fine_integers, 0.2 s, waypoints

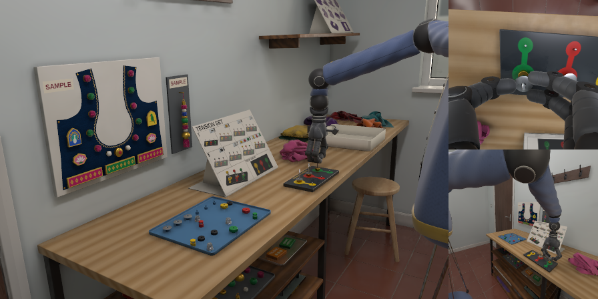R 730 -638 58, 0 0 -100, -3 100 0, 15, tips 0 -22 159, 15 16 160, -15 17 160. Camera 3 915 581, 61 -75 -26, -78 -62 -4
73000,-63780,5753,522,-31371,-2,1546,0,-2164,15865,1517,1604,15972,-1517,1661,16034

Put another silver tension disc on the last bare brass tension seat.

73086,-63765,4093,333,-31422,15,76,0,-1866,15728,1517,1504,15948,-1517,1464,15918
